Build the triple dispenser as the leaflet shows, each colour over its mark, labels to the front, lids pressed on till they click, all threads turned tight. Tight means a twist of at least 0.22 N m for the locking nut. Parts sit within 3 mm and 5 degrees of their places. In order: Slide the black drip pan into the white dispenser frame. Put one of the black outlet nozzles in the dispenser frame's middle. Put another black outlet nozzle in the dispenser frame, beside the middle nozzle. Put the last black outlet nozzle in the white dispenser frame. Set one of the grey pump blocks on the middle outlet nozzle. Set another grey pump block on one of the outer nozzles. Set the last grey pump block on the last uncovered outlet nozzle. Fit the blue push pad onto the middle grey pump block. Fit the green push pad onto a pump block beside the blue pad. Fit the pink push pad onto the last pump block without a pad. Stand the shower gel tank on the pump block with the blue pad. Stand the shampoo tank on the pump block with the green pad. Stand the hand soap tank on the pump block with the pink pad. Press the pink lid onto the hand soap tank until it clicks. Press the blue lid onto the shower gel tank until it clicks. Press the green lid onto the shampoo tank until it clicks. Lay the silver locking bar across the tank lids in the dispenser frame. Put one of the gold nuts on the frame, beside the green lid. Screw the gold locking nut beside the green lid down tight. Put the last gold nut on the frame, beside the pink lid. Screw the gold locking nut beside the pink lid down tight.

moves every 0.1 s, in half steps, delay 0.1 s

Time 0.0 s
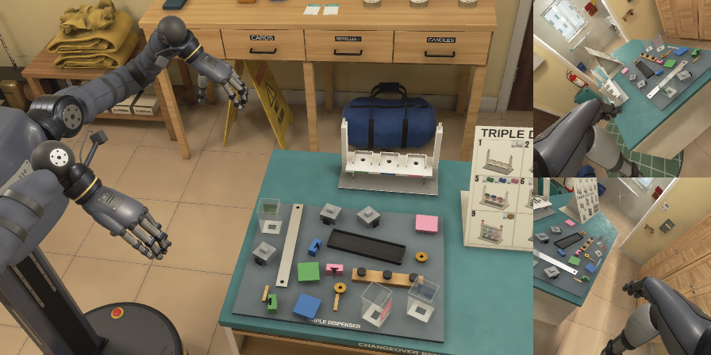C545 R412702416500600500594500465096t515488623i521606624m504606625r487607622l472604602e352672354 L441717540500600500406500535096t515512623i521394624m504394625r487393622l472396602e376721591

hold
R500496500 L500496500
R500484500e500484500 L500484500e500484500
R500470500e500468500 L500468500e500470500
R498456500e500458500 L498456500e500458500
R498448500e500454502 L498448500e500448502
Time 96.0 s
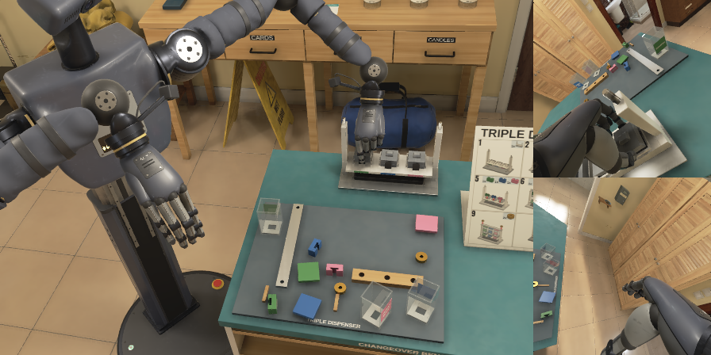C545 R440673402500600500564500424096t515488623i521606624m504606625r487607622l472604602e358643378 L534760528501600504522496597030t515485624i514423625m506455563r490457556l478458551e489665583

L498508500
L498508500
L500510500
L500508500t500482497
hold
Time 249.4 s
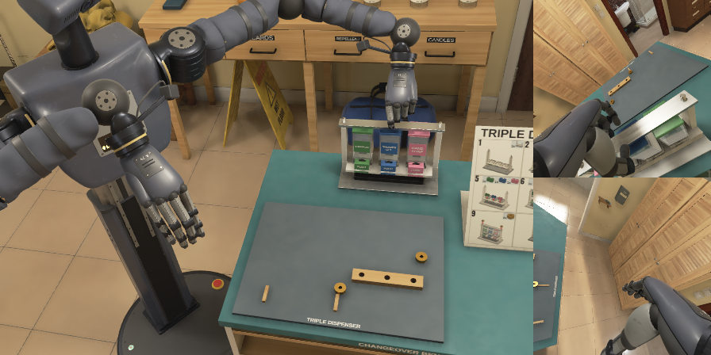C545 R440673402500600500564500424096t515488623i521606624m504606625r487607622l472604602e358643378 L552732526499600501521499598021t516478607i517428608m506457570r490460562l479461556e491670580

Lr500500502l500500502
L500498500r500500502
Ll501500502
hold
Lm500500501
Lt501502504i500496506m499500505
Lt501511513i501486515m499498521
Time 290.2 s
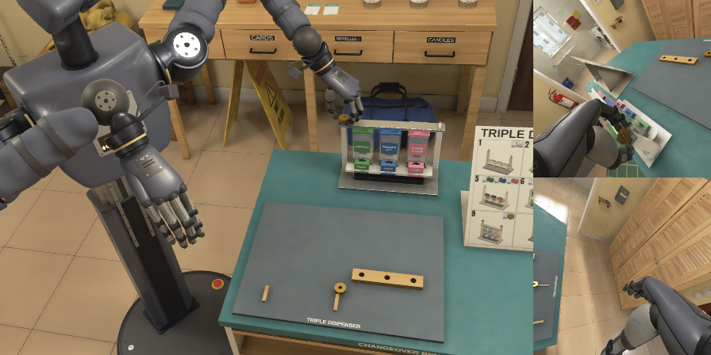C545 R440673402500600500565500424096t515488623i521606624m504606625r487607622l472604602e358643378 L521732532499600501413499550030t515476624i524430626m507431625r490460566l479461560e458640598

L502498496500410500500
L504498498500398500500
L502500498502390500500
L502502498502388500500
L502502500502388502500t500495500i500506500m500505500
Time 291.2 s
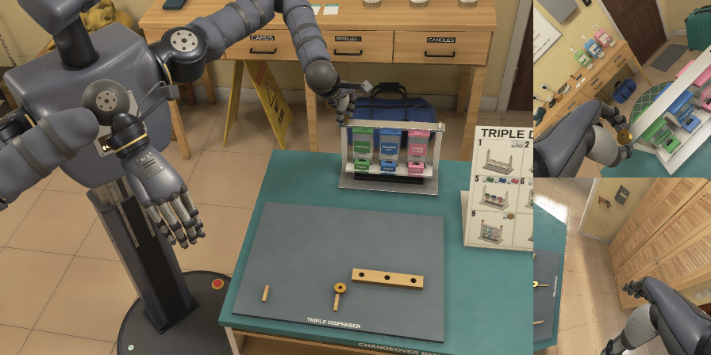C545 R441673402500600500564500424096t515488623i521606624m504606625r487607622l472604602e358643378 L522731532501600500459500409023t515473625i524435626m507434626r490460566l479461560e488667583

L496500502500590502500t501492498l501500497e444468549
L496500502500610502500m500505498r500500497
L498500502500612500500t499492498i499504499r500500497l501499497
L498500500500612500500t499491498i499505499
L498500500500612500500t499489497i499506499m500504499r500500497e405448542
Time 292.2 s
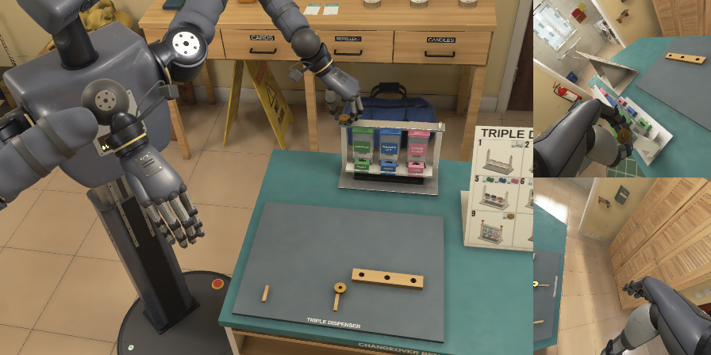C545 R440673402500600500564500424096t515488623i521606624m504606625r487607622l472604602e358643378 L521732532499600501414499551020t516470624i524436625m506435625r491460558l479460553e458643599

L500500502498530500500e514456473
L500500502500530500500t499492498m500505498r499499499e512472479
L502500502500530498500t499491497l500499500
L502498502500530498500r499499499l500499500
L502500504500540500500t498490497r500498499
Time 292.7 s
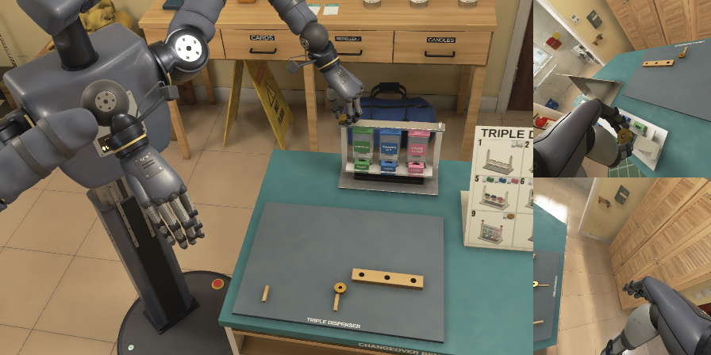C545 R440673402500600500564500424096t515488623i521606624m504606625r487607622l472604602e358643378 L521732532500600501432499573020t516471624i524436625m506435625r490458556l478458551e460635594

L502500504500554502500
L502500502500566500500
L502500500500574500500
L502500500500590500500
L502500500500606502500
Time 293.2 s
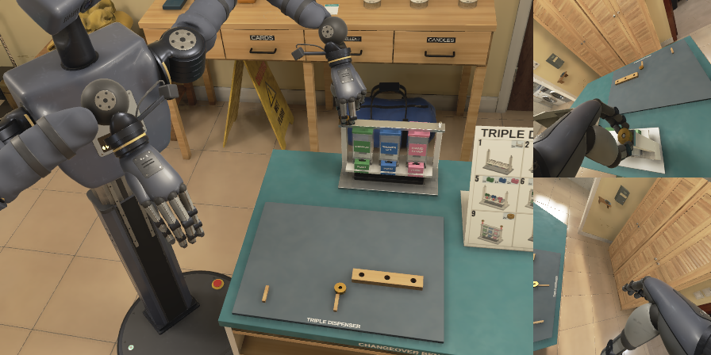C545 R440673402500600500565500424096t515488623i521606624m504606625r487607622l472604602e358643378 L522732532501600501482499598020t516470623i524435625m506435625r490457556l478458551e460656602

L502500500500614502500
L504500500500614500500
L502500498502614500500t497491498i499507498
L502500498502614500500
L502500498502612500500
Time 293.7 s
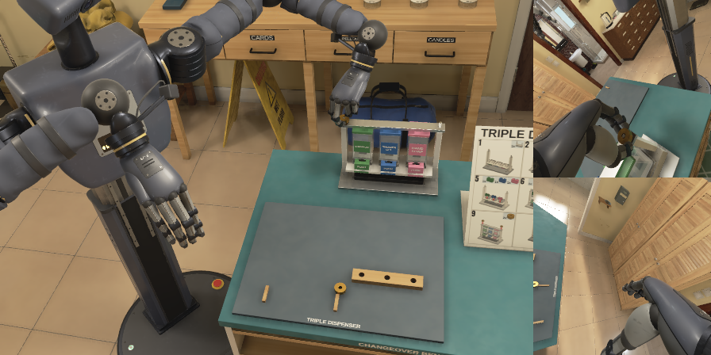C545 R440673402500600500565500424096t515488623i521606624m504606625r487607622l472604602e358643378 L522732532501600499575500566020t515471624i524436625m506435625r490457556l478458551e479666592

L502500498502612500500
L502500498504614500500
L502498498504600500500t499494498i499504499m501503499
L502498498502558500500t500499500i500501500m500501500
L502498498502520500500t500501500i500499500m500499500
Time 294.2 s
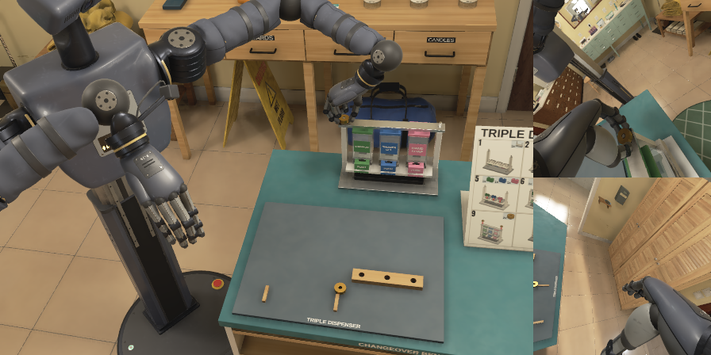C545 R440673402500600500564500424096t515488623i521606624m504606625r487607622l472604602e358643378 L522732532500600499597499477020t514471624i524436625m506435625r490457556l478458551e492670579

Lt500503500i500498500m499498500
L500498500t500504500i500497500m500496500
Lt500503500
Lm500498500
L500500500500486500500i500498500r500502502l500501502
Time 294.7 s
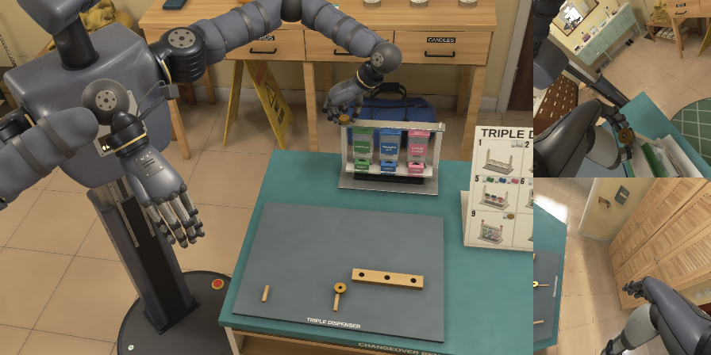C545 R440673402500600500564500424096t515488623i521606624m504606625r487607622l472604602e358643378 L522732532501600499597499474028t514475624i524432626m506431625r490457556l478458551e493671578

L500500500500444500500t500501500r500501504
L500502502500406500500m501500500r500501503l501502506
L498502504500392500500r500501506l500501504
L498500504500388500500m501499500l500500503
L498498502498386500500r500500504l500500502e437478558
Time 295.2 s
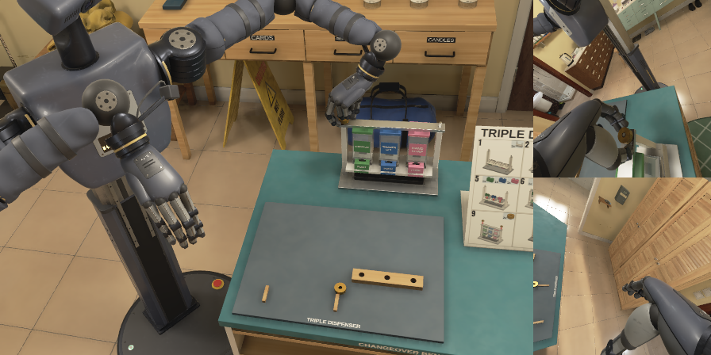C545 R441673402500600500564500424096t515488623i521606624m504606625r487607622l472604602e358643378 L522732532501600501592499540030t514475624i524430626m506431625r490459561l478460556e488668584

L498498500498388500500r500500502
L498500500498388500500r500500502
L496500500500388500500l500500501
L496500500500386498500
L498500500498392498500r500501501
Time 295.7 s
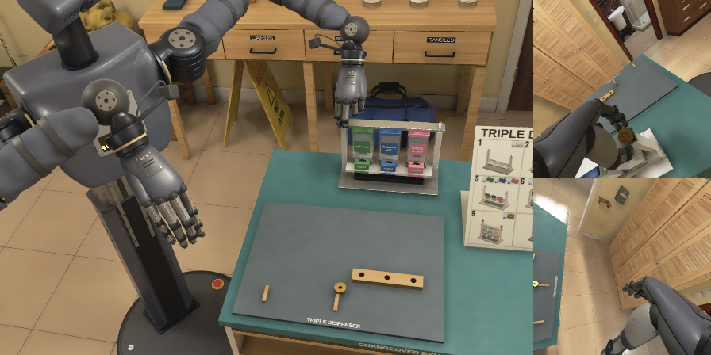C545 R440673402500600500564500424096t515488623i521606624m504606625r487607622l472604602e358643378 L522732532500600502512499599031t514475624i524430626m506430625r490459565l478460558e470661598

L498498500498412498500
L498498500500428498500l501501501
L500500498500434498500
L500500498500446498500
L498500498498462500500e513432463
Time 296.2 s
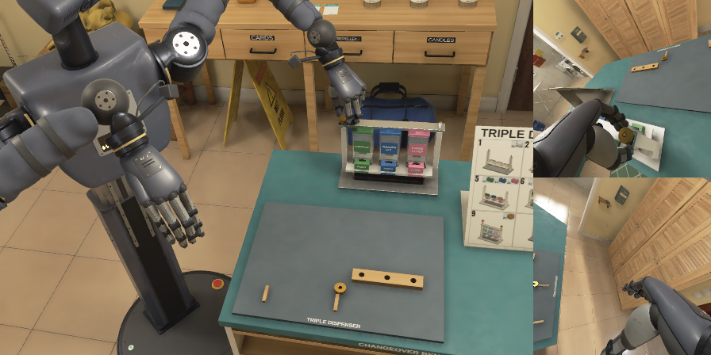C545 R440673402500600500564500424096t515488623i521606624m504606625r487607622l472604602e358643378 L522732533500600501441499581031t514475624i524430626m507430625r490460566l479461559e459643598

L496500496498470500500e511454469
L496500498498472500500e498492496
L498500500500472502500
L502498502500470500500
L502500502500470500500
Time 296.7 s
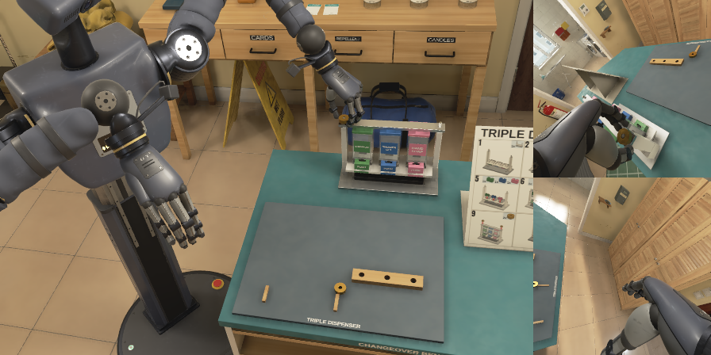C545 R440673402500600500564500424096t515488623i521606624m504606625r487607622l472604602e358643378 L521732532499600501421499561031t514475624i524430626m507430625r490460566l479461559e460635594

L502500500500468500500
L500500498500448500500
L500500498502422500500
L500500498502404500500
L502500500500394500500
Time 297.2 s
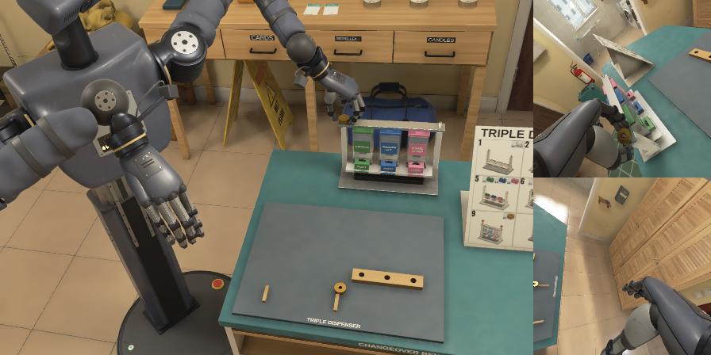C545 R440673402500600500564500424096t515488623i521606624m504606625r487607622l472604602e358643378 L521732532499600500401499515031t514475624i524430626m506430625r490460566l479461559e459648600

L502500498500390500500
L502502498502388500500
L500502498502388502500
L498500498502388502500
L498500498502412502500
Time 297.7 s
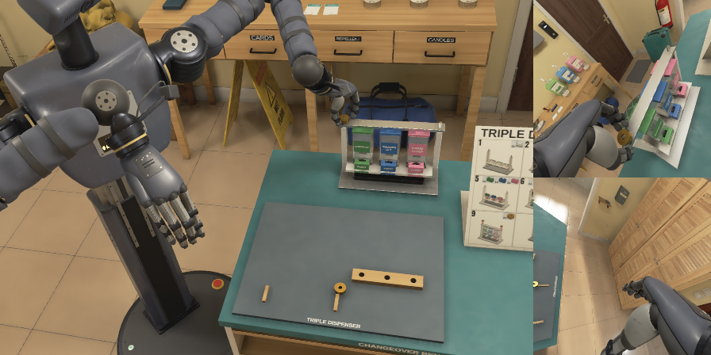C545 R440673402500600500564500424096t515488623i521606624m504606625r487607622l472604602e358643378 L522732532501600499435499424031t514475624i524430626m506430625r490460566l479461559e481662590

L498500498502456502500
hold
L496500502
L498500502500500502500
hold
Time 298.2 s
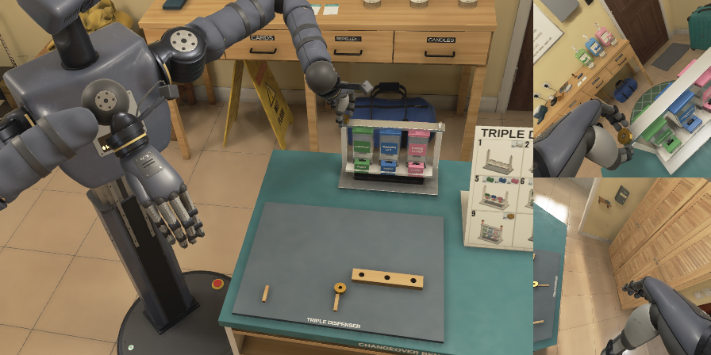C545 R440673402500600500564500424096t515488623i521606624m504606625r487607622l472604602e358643378 L522732532500600500460500408031t514475624i524430626m506430625r490460566l479461559e489667583

hold
hold
L498500500t501497500i499505499m500504500
Li500506499m500505500
Lt501497500i500506500
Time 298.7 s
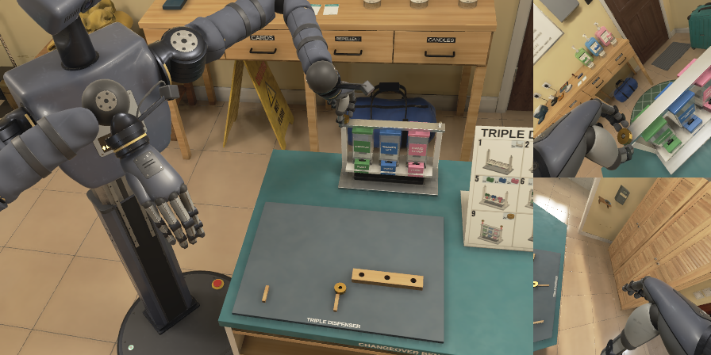C545 R440673402500600500564500424096t515488623i521606624m504606625r487607622l472604602e358643378 L522732532500600500461500408027t515474624i524432625m506432625r490460566l479461559e489667583

Lt500497500i500504500m500505500
L500500498i500499500m499500500
Lt500500501m500499500
Lt501489497i499507498m500506497r500500499l500500499
Lt502476492i498515496m500514495r500500497l500500497
Lt503472489i497517495m499516494l501500497
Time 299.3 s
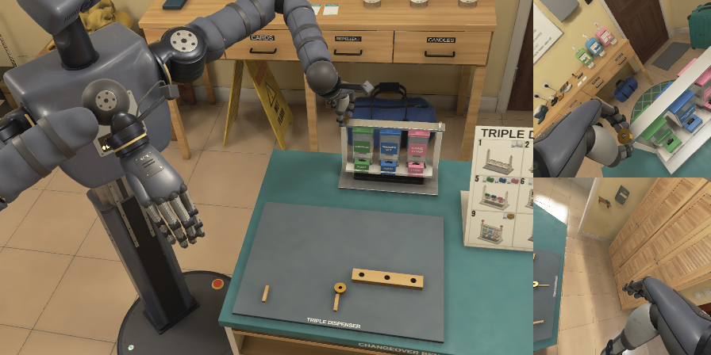C545 R440673402500600500564500424096t515488623i521606624m504606625r487607622l472604602e358643378 L522732532500600500461500408022t515471624i524435625m506433625r490460566l479461559e489667583

Lt503473489m499516494r500500497
L498500498t503471488i497516495m499516493r500500497l501499498
L498500498t503470487i498516494m499517493l500500498
L498500498500506500500t503469486i498518493m499518492r500500497l500500498
L498500500500540500500t503468485i497518493r500500497l500500498
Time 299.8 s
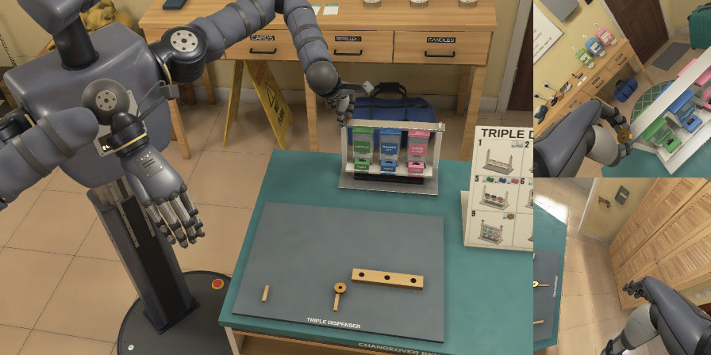C545 R440673402500600500564500424096t515488623i521606624m504606625r487607622l472604602e358643378 L522732532500600500460500408018t515469624i524438625m506435625r490460561l479460555e489667583

L498500500500576500500t503468486l500499498e454474544
L498500500500594500500r500499497l500499498
L498500502498598500500
L498500502498598500500
L498500500500598500500r499499499l500499499e414454546
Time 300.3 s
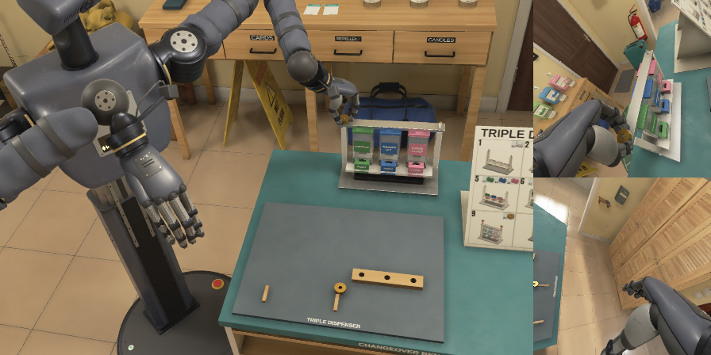C545 R440673402500600500564500424096t515488623i521606624m504606625r487607622l472604602e358643378 L522732532499600500409499458017t516469624i524438625m505436625r491460557l479459552e477660593

L498500500500598500500
L498500502498596500500
L498500502498586500500t502468485r500498499
L500502502498576500500
L500502502498566500500
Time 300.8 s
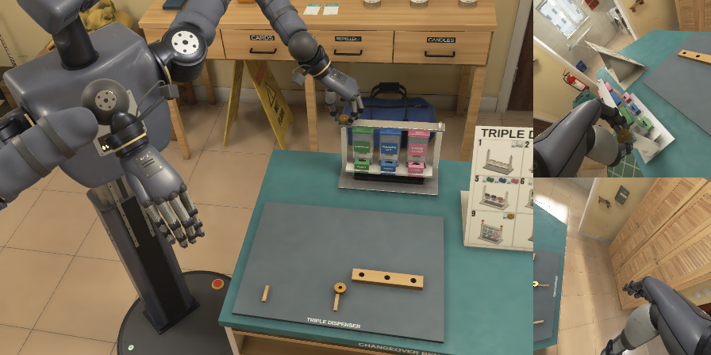C545 R440673402500600500564500424096t515488623i521606624m504606625r487607622l472604602e358643378 L521732532499600501409499540017t516469624i524438625m505436625r490458556l478458551e459647600

L500500502498552498500e517434462
L502500502500538498500t501469486e514464475
L504500502500532498500
L504500502500532500500
L502500502500532500500
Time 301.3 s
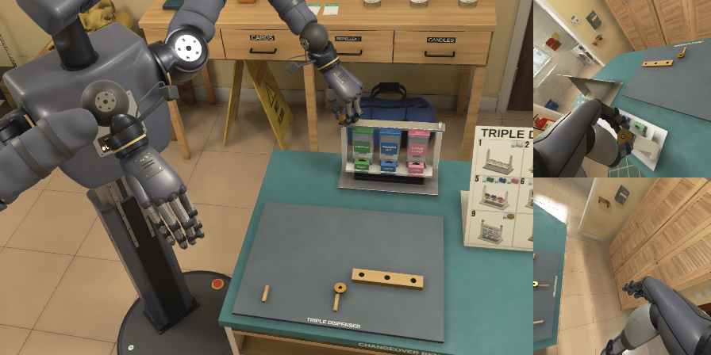C545 R440673402500600500564500424096t515488623i521606624m504606625r487607622l472604602e358643378 L521732532500600501433499574017t516469624i524438625m505436625r490457556l478458551e461635594

L504500502500538500500
L504500502500554500500
L504500500500572500500t500468486
L504500500500572500500
L504500500500562500500
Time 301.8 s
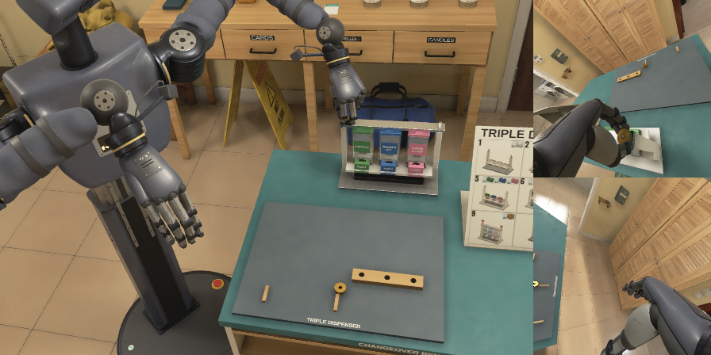C545 R440673402500600500564500424096t515488623i521606624m504606625r487607622l472604602e358643378 L521732532500600501475499597017t516469624i524438625m505436625r490457556l478458551e459654602

L504500500500556502500
L504500500500554502500
L504500500500552500500
L504500498500552500500t499468486
L504500498502552500500
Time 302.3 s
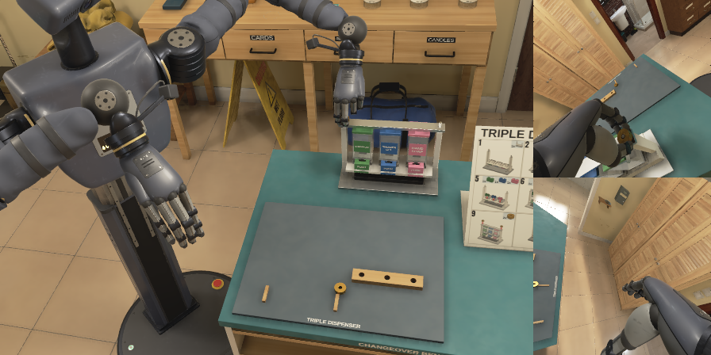C545 R440673402500600500565500424096t515488623i521606624m504606625r487607622l472604602e358643378 L521732532500600500525500597017t516469624i524438625m505436625r490457556l478458551e468662599

L504500498502552500500
L504500498500552500500
L504500496500552500500
L504500496502552500500
L504500496502552500500t497468486m500516493
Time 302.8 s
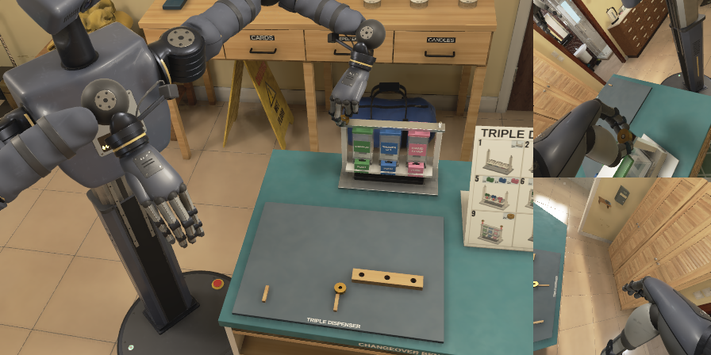C545 R440673403500600500565500424096t515488623i521606624m504606625r487607622l472604602e358643378 L522732532500600499567500575017t517469624i524438625m505437625r490457556l478458551e478665593

L504500496502538500500
hold
Lt494468486m501514494
L502500498500502500500
Lt492468485
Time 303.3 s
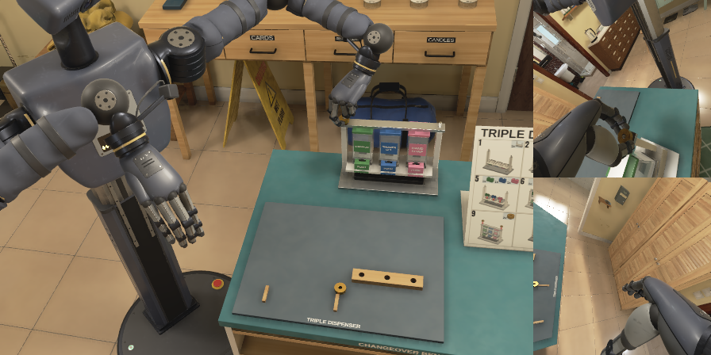C545 R440673403500600500565500424096t515488623i521606624m504606625r487607622l472604602e358643378 L522732532500600500581500559017t519470624i523438625m506438625r490457556l478458551e483667589

hold
L504500498502516500500
L504500498502538500500
L504500498502552500500
L504500496500556500500
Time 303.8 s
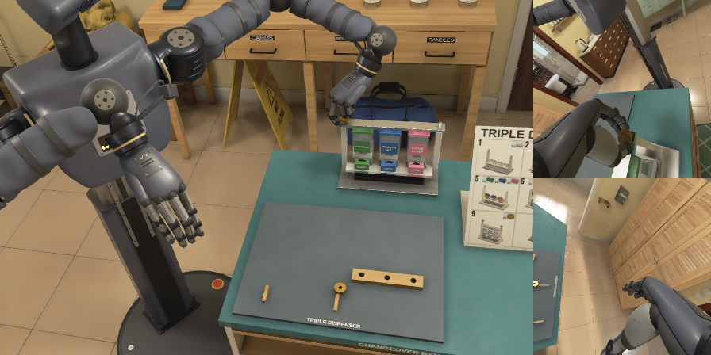C545 R440673403500600500564500424096t515488623i521606624m504606625r487607622l472604602e358643378 L522732532500600500590500544017t518470624i523438625m506437625r490457556l478458551e485668587

L504500496500540500500t491468485
L502500496502518500500
L502500498
hold
Lt488468485
L502500498500520498500
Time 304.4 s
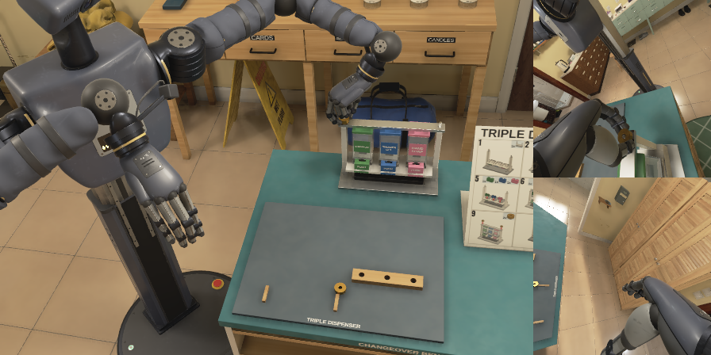C545 R440673403500600500565500424096t515488623i521606624m504606625r487607622l472604602e358643378 L522732532500600500597500524017t520469624i523437625m506437625r490457556l478458551e489669583

L502500496500540498500
L504500496502554500500
L504500496502556500500
L503500494502542500500
Lt488470486i498514495m499518491
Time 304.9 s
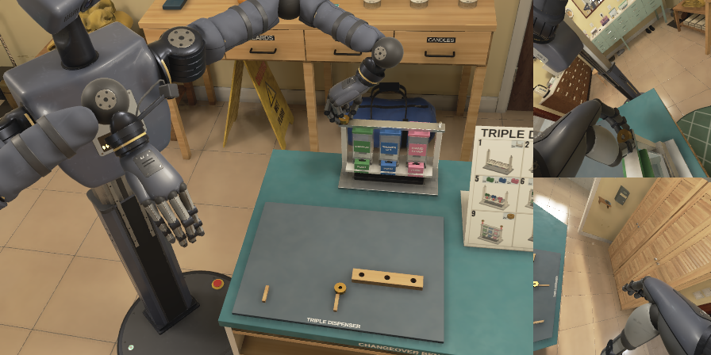C545 R440673403500600500565500424096t515488623i521606624m504606625r487607622l472604602e358643378 L522732533500600499600500491015t520468623i523440624m506435626r490457556l478458551e492670579

Lt493475488i500499501m498522489
Li501496502m498524488
L497500490500502498500
L498498496500500500500t493478490i499504498m501523489
L500500498
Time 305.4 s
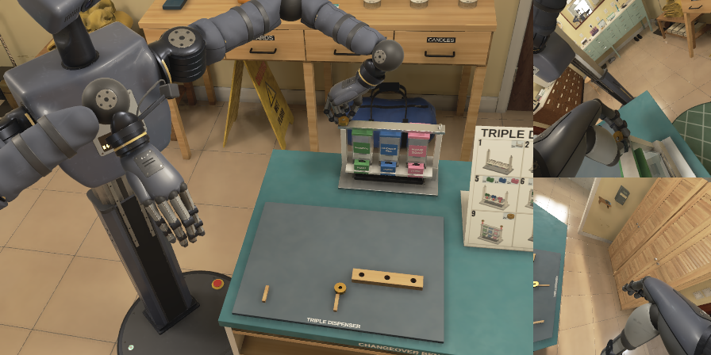C545 R440673403500600500565500424096t515488623i521606624m504606625r487607622l472604602e358643378 L522732533500600500599500483007t513463622i522449622m502434626r490457556l478458551e493671578

hold
Lm499522490
Lt496477490i500505499m497522491
Lt497479491i500504499m497520492
Lt499490497i500501500m499509497
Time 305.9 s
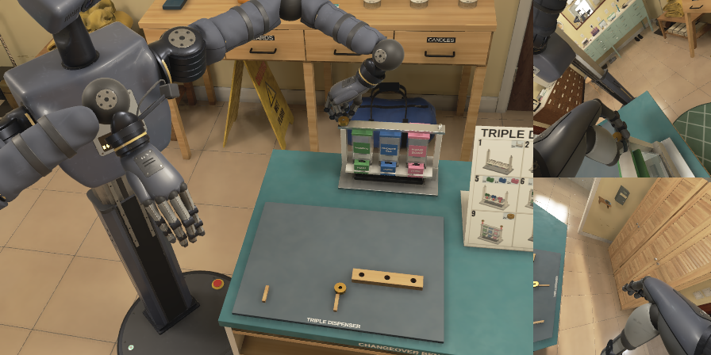C545 R440673403500600500564500424096t515488623i521606624m504606625r487607622l472604602e358643378 L522732534499600500599501484003t511462622i521454620m507436625r490457556l478458551e492670579

Lt501501500i500498500m501499500
Lt500502500i500496500m502497500
Lt499503499i500496500m501496499
Lt498504499i500495500m501496499
Lt496509501i501487503m499495499r500502502l500501502
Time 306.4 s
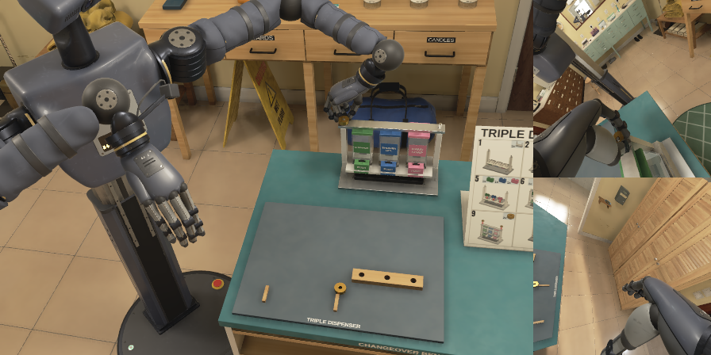C545 R441673403500600500564500424096t515488623i521606624m504606625r487607622l472604602e358643378 L522732534499600500599501483009t516465622i521451620m508432626r490457556l478458551e492670579

Lt497511502i501480505m499495500r500502506l500501503
Lt499511502i502477505m498498500r500500505l501503504
Lt502505501i502479503m499502500r500501503l501501505
Lt502501501i501493501m499503500r500500502l500500503
Lt502498500i500502500r500500502l500500503
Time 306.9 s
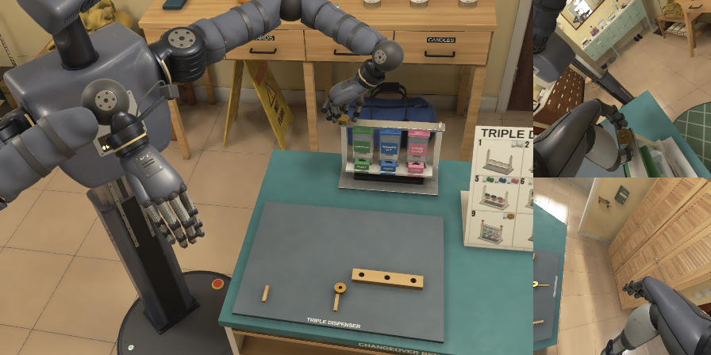C545 R440673402500600500564500424096t515488623i521606624m504606625r487607622l472604602e358643378 L522732532499600499599500483036t513478624i523427625m507428625r490459561l479461555e493671578

Li500506500r500500502
Li500505500r500500502l500500502
R500500500 Lr500500502
Lr500500502l501500501
Ll501500501
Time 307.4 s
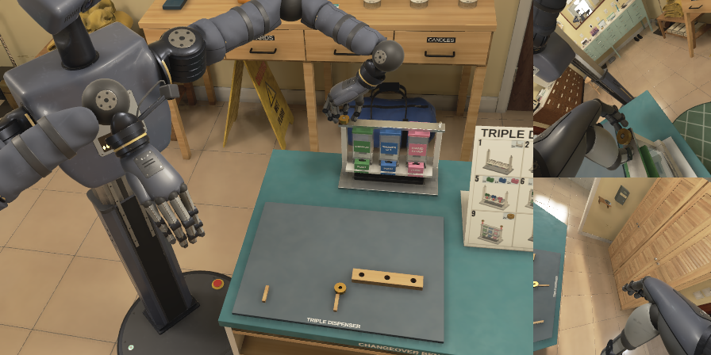C545 R440673402500600500564500424096t515488623i521606624m504606625r487607622l472604602e358643378 L522732533500600500599500483031t515476624i524430625m506430625r490459564l478461559e493671578

R498500500 L500498498t500502500i500499500m500499500r500501501
L500496496
L499492494500502498500t500504500i500497500m500497500
L499490494500500498500
L497488490500494500500
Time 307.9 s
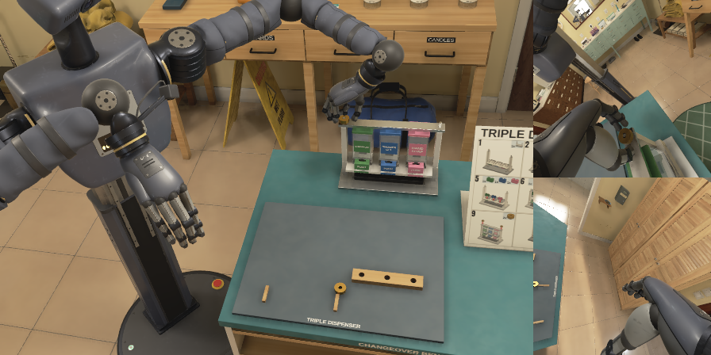C545 R440673402500600500565500424096t515488623i521606624m504606625r487607622l472604602e358643378 L522731532500600500598500483034t515478624i524429625m506429625r490460566l479461560e493671578

L496486476500484500500
L494488458500472500500
L492492436500456500500
L489498419500444500500
L488504405500434500500
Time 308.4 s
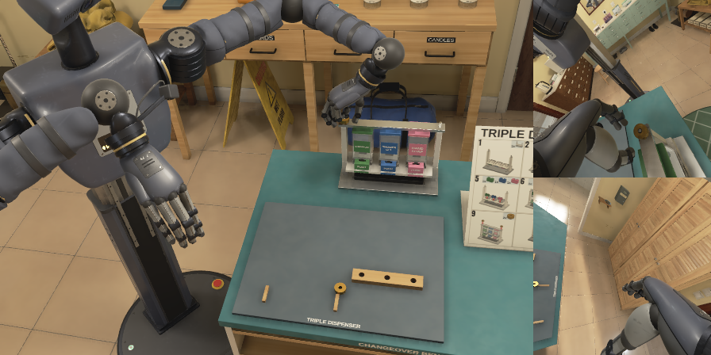C545 R440673402500600500564500424096t515488623i521606624m504606625r487607622l472604602e358643378 L521728523501600500600499504038t515480624i524427625m506427625r490460566l479461560e494671576

L487508399498428500500
L487506397498426500500
L485504399498426500500
L487502399498426500500
L487500399498426498500
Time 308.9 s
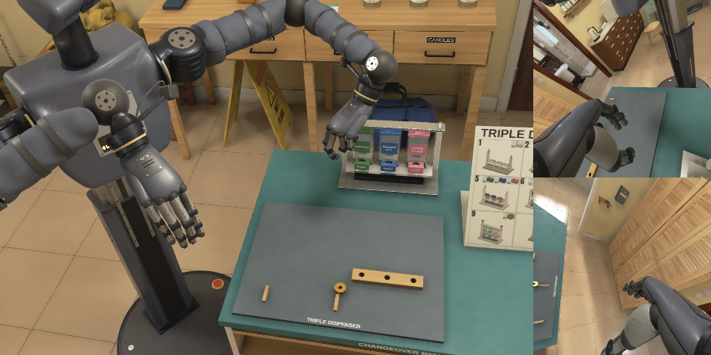C545 R440673402500600500564500424096t515488623i521606624m504606625r487607622l472604602e358643378 L518729496500600501578499563038t515480624i524427625m506427625r490460566l479461560e496672573

L487500399498426498500
L487504401498426498500
L488514405498430498500
L488528409498432498500e523512460
L490546413498434498500e527514443
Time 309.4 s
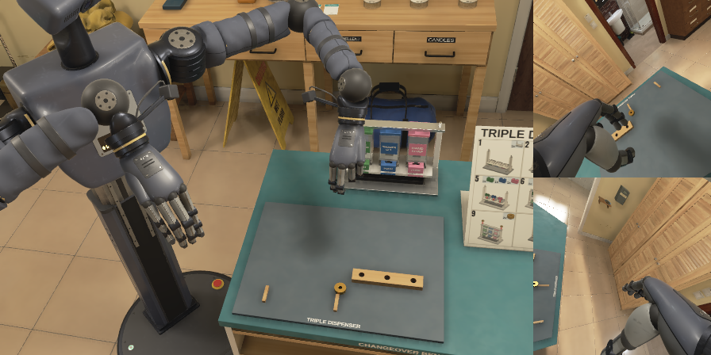C545 R440673402500600500564500424096t515488623i521606624m504606625r487607622l472604602e358643378 L514731470500600501521499598038t515480624i524427625m506427625r490460566l479461560e500674568

L490562413498436498500
L489582417498436498500
L489596419498438498500
L491600420500440498500
L492598426500442498500
